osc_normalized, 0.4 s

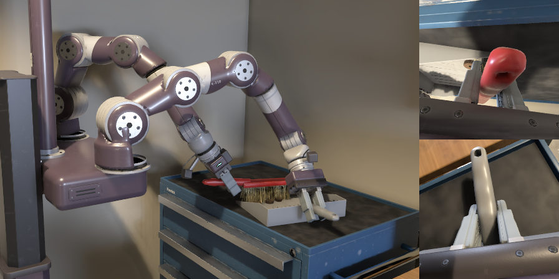R 503 -409 991, -17 -61 -78, -97 25 1, 26. L 425 -157 1011, 55 -17 -82, 30 95 0, 26. Camera -420 -1194 1435, 58 79 -21, 81 -59 2

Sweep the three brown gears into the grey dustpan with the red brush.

[0.000, 0.000, 0.000, 0.000, 0.000, 0.000, 1.00, -0.053, -0.169, -0.012, -0.008, 0.001, -0.032, 1.00]
